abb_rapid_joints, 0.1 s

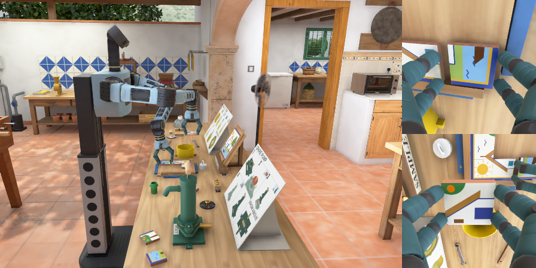R joints 86 17 -94 86 -94 84 70, 477 -15 212, 0 0 -100, -100 1 0, 52, tips 19 -34 131, 19 34 131, -19 34 131, -19 -34 131. L joints 74 9 -121 105 -127 67 -68, 317 -10 36, 18 0 -98, -98 -1 -18, 62, tips 19 39 131, 19 -39 131, -19 -39 131, -19 39 131. Torso joints 798. Base. Camera 408 -1709 706, 7 96 -29, 100 -7 1
T_ROB_R: MoveAbsJ [85.9,16.6,-94.2,85.5,-93.8,84.3,69.7], vmax, fine, tool0;
T_ROB_R: g_MoveTo 52.1;
T_ROB_R: Set_thumb [18.6,-34.1,130.7];
T_ROB_R: Set_index [18.6,34.3,131.0];
T_ROB_R: Set_middle [-18.6,34.1,130.9];
T_ROB_R: Set_ring [-18.6,-34.3,131.1];
T_ROB_L: MoveAbsJ [74.3,8.6,-120.9,105.3,-127.1,67.4,-67.6], vmax, fine, tool0;
T_ROB_L: g_MoveTo 62.0;
T_ROB_L: Set_thumb [18.6,39.1,130.8];
T_ROB_L: Set_index [18.6,-39.2,131.0];
T_ROB_L: Set_middle [-18.6,-39.3,131.0];
T_ROB_L: Set_ring [-18.6,39.2,131.0];
Set_torso [798.2];
Set_base [0.0,0.0,0.0];

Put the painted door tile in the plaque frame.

T_ROB_R: g_MoveTo 37.2;
T_ROB_R: Set_thumb [18.6,-23.0,129.0];
T_ROB_R: Set_index [18.6,16.8,128.1];
T_ROB_R: Set_middle [-18.6,16.8,127.9];
T_ROB_R: Set_ring [-18.6,-17.4,128.2];
T_ROB_L: MoveAbsJ [74.8,8.9,-120.7,103.7,-126.8,66.6,-69.3], vmax, fine, tool0;
T_ROB_L: g_MoveTo 61.9;
T_ROB_L: Set_index [18.6,-39.1,130.9];
T_ROB_L: Set_middle [-18.6,-38.9,130.9];
T_ROB_L: Set_ring [-18.6,39.3,131.0];
Set_base [0.0,-0.1,0.0];
